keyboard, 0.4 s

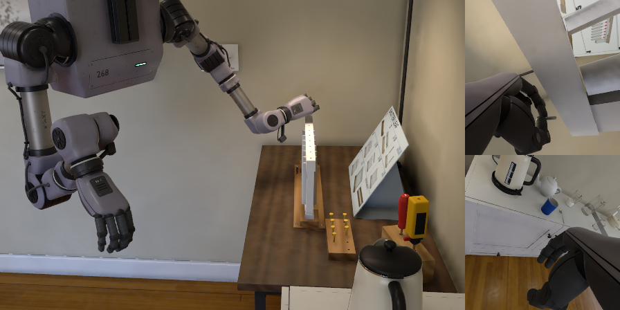R -264 547 928, -13 99 5, 75 13 -65, 44, tips 15 17 124, 23 76 125, 5 77 126, -13 77 121, -34 76 109. L 273 582 1910, 36 9 93, -87 40 30, 0, tips 15 -39 108, 21 -51 110, 5 -44 68, -12 -41 61, -27 -38 55. Base. Camera 853, -1 37 93, 100 3 0

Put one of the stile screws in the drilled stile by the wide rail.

R> x1 L> d1 f2 s1 i5 j2
